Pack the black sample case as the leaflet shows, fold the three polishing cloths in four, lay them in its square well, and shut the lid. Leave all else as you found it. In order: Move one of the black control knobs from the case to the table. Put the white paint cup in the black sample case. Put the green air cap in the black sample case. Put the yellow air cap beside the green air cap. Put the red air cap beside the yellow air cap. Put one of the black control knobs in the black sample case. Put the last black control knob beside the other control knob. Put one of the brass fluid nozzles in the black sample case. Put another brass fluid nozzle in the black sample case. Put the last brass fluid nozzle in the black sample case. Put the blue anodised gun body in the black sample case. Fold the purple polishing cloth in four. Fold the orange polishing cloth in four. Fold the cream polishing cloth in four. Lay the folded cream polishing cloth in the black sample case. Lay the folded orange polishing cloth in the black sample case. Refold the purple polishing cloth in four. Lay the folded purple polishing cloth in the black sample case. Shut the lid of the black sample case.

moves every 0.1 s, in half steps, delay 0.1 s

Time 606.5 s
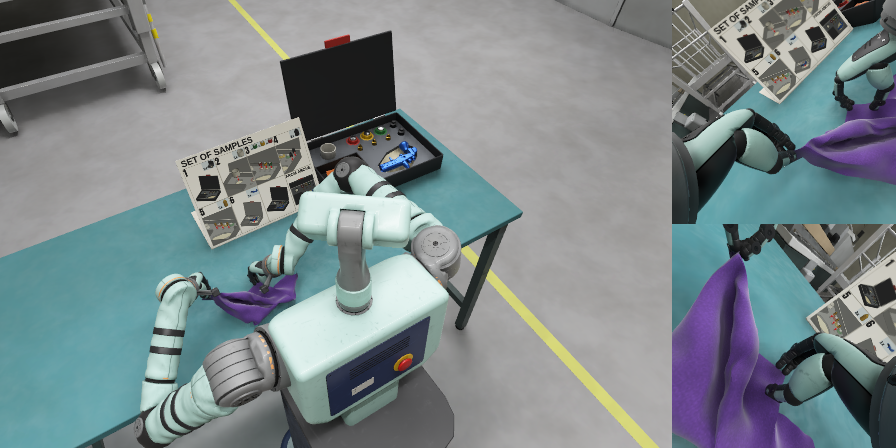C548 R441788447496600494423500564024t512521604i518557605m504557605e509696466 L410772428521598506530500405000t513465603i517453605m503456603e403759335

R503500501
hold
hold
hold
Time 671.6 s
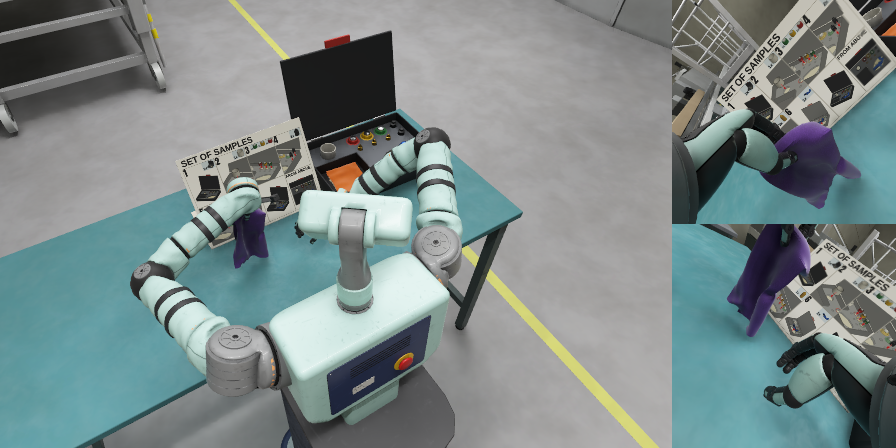C548 R475772480484598485418495556030t513518604i518561605m504561605e559684479 L434743475503600502552500414000t513467603i518454605m503453605e398711396

hold
hold
hold
hold
hold
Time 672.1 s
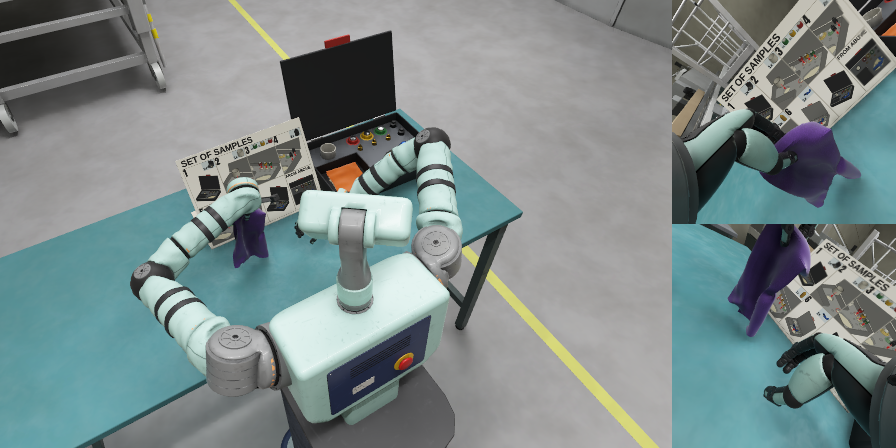C548 R475772480484598485418495556030t513518604i518561605m504561605e559684479 L434743475503600502552500414000t513467603i518454605m503453605e398711396

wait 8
L499502498503498501500
L498508501506498504500
L498510501508500504500
L501508497508500504500
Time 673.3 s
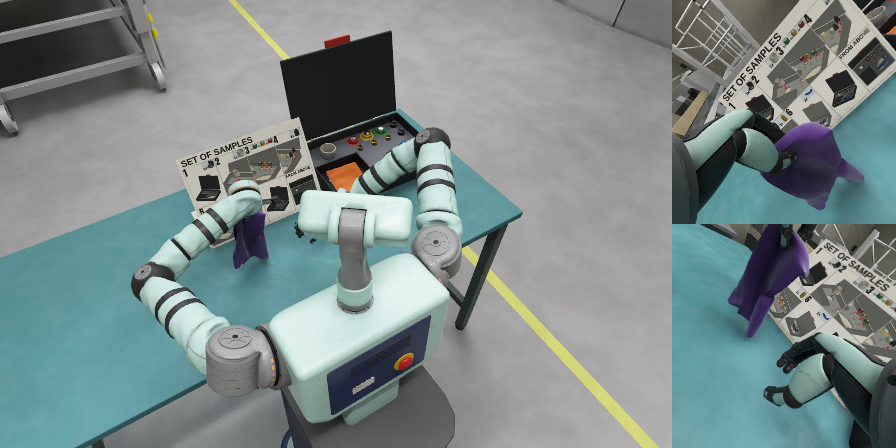C548 R475772480484598485418495556030t513518604i518561605m504561605e559684479 L433744475501600504553503415000t513467603i518454605m503453605e398712395

L505508490508500504500
L509510482508500504500
L511510477505500503500
L513508477505500503500
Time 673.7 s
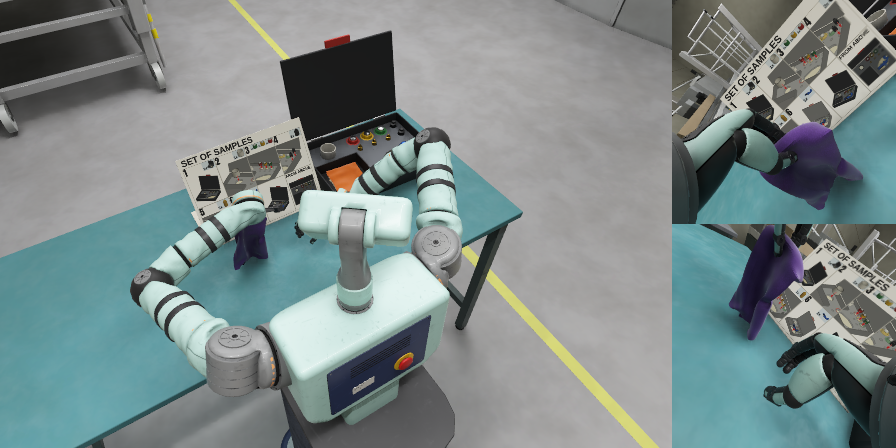C548 R475772480484598485418495556030t513518604i518561605m504561605e559684479 L435748474498599510552510415000t513467603i518454605m503453605e397714394

L513508475505500503500
L515510474503500503500
L515510474
L513510475
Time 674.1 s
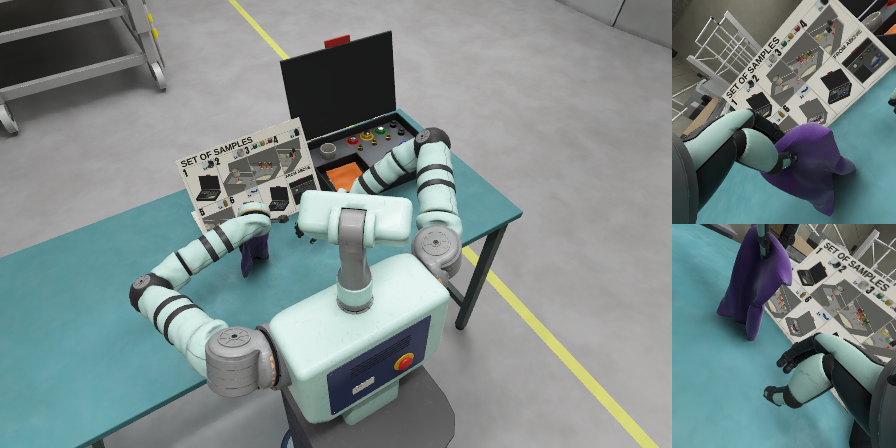C548 R475772480484598485418495556030t513518604i518561605m504561605e559684479 L438750469496599514552514416000t513467603i518454605m503453605e397717392

L513510475
L514508472
L514508472
L513510475
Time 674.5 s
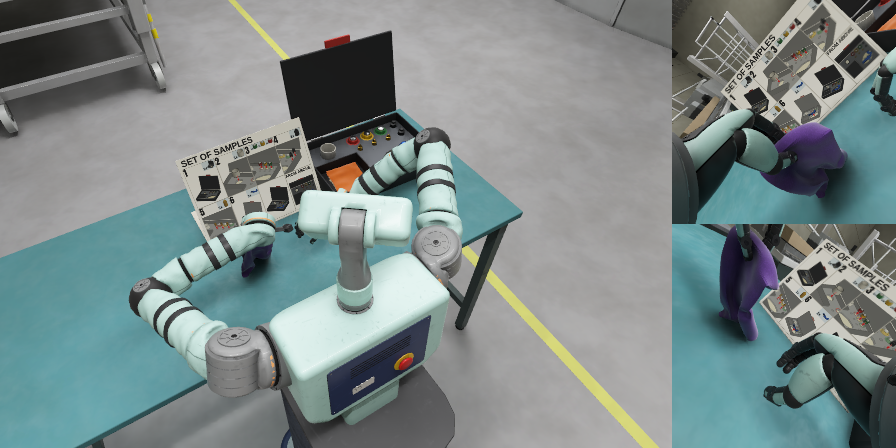C548 R475772480484598485418495556030t513518604i518561605m504561605e559684479 L441753463496599514552514416000t513467603i518454605m503453605e396719391

L513510475
L513512475
L513514475
L513516475497500499500
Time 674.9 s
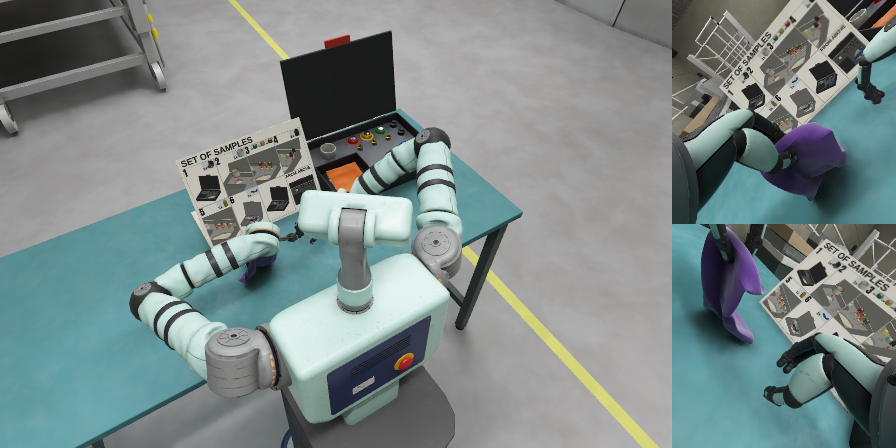C548 R475772480484598485418495556030t513518604i518561605m504561605e559684479 L443756459496599513552514416000t513467603i518454605m503453605e396721389

L511518475495500497500
L511518477495500497500
L511518477495500497500
L511520477497500497500
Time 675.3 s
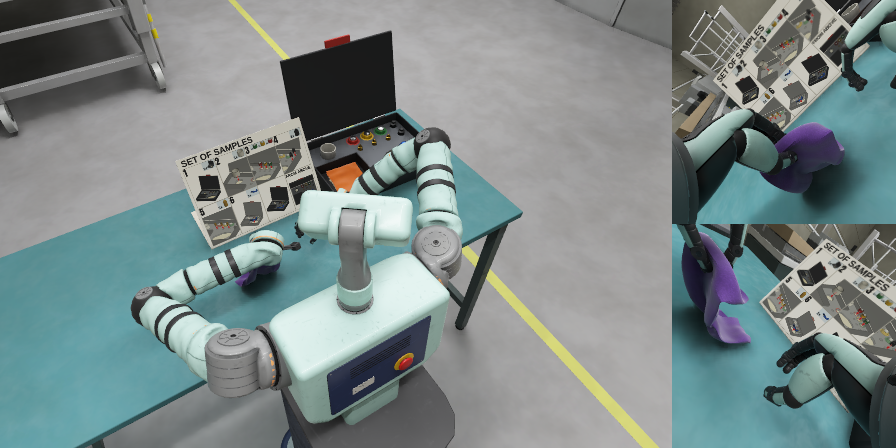C548 R475772480484598485418495556030t513518604i518561605m504561605e559684479 L446760454497599511552511415000t513467603i518454605m503453605e396724388

L510520478497500497500
L510520478495500497500
L509520482495500497500
L506520485495500497500
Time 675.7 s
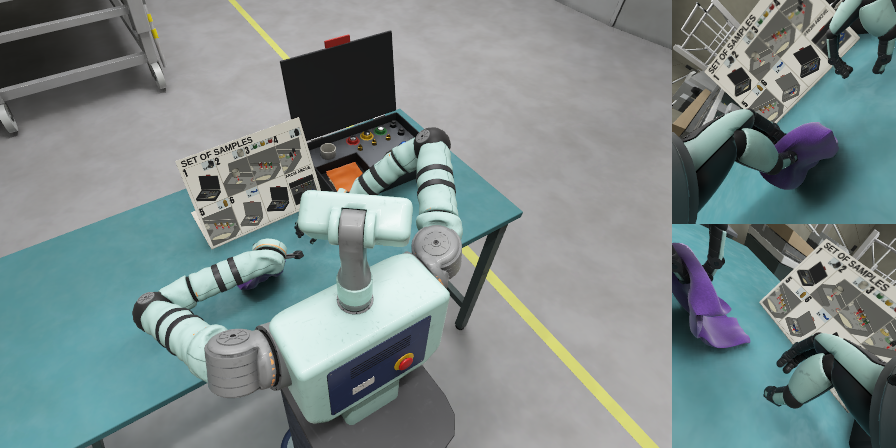C548 R475772480484598485418495556030t513518604i518561605m504561605e559684479 L448766449500600507552506415000t513467603i518454605m503453605e396727387

L504520488495500497500
L504520488495500497500
L504518488497500497500
L503514491497500497500e497504499
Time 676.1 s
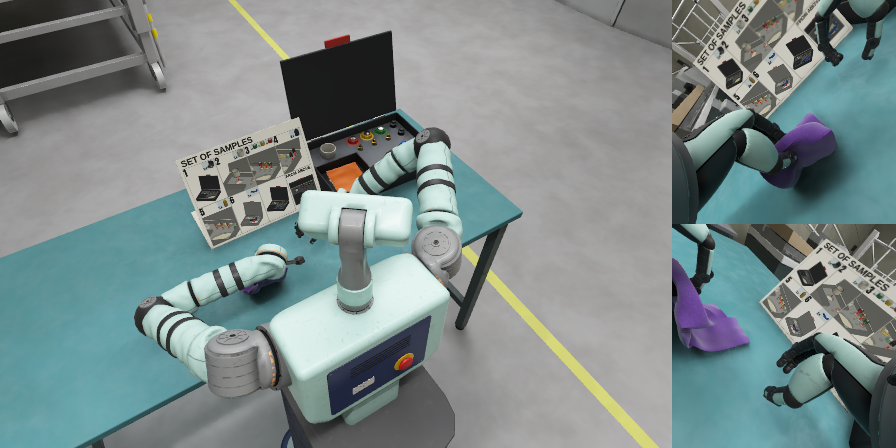C548 R475772480484598485418495556030t513518604i518561605m504561605e558684479 L449771446502600503552502415000t513467603i518454605m503453605e397730385

L502508493
L503504495
hold
hold
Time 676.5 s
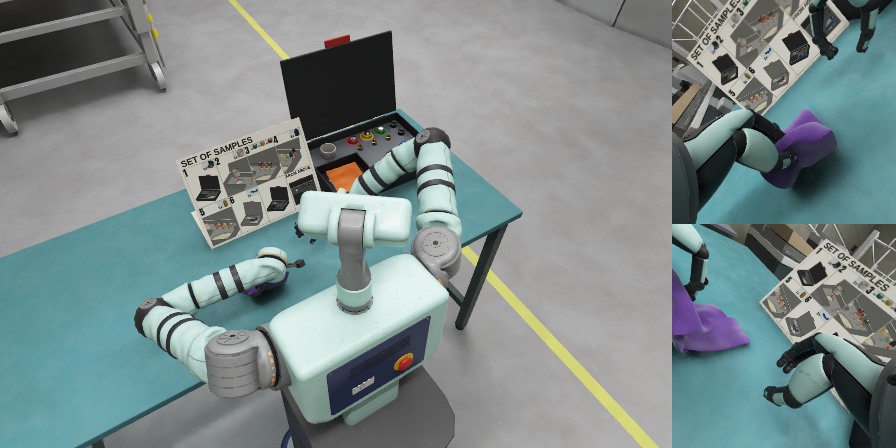C548 R475772480484598485418495556030t513518604i518561605m504561605e559684479 L450773445503600502552500415000t513467603i518454605m503453605e397731385

hold
R484498497502486499500 L502502493497502499500
R467502496502474499500 L506504485495504497500
R460504494502470499500t500504500i500497500m500499500 L505504484
R460502494502470499500t500501500i500499500 L505506484497504499500
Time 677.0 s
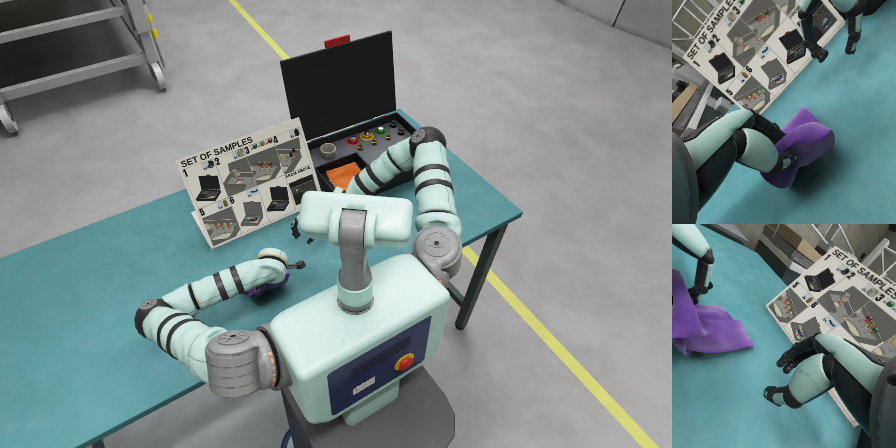C548 R472773479486598484412495548030t513518604i518561605m504561605e554683479 L451774444504600500551498414000t513467603i518454605m503453605e397731384

R460500494503470497500t500504500i500497500m500499500 L507506483497504499500
R462500494503470497500t500499500i501500500 L508504485497504497500
R462502494502470499500i500501500 L506504485497504497500t502485494
R462504494502470499500t500499500i500501500 L506504485497504499500
